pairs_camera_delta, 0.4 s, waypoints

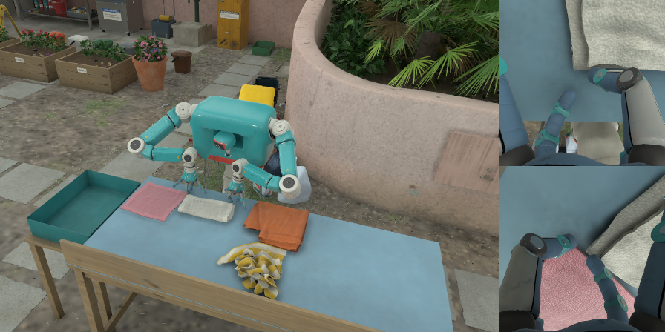R -327 135 2092, -8 89 45, -28 41 -87, 18, tips 0 -16 123, 93 0 111, 0 16 123, -94 0 111. L -79 184 2047, -15 86 49, -80 18 -57, 20, tips 0 17 123, 96 0 109, 0 -17 123, -93 0 112. Base. Camera 2095, 5 -84 -54

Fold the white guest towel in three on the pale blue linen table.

R: position x=+12 y=-43 z=-23 grip=-1 thumb thumb_x=+0 thumb_y=+0 thumb_z=+0 index index_x=+3 index_y=+0 index_z=-3 middle middle_x=+0 middle_y=+1 middle_z=+0 ring ring_x=-3 ring_y=+0 ring_z=-3 | L: position x=-3 y=-45 z=-21 rotation rx=+0.1 ry=+0.2 rz=-0.4 grip=-1 index index_x=-1 index_y=+0 index_z=+1 middle middle_x=+0 middle_y=-1 middle_z=+0 ring ring_x=-3 ring_y=+0 ring_z=-2 | base forward=+0 left=+0 turn_left=+0.0
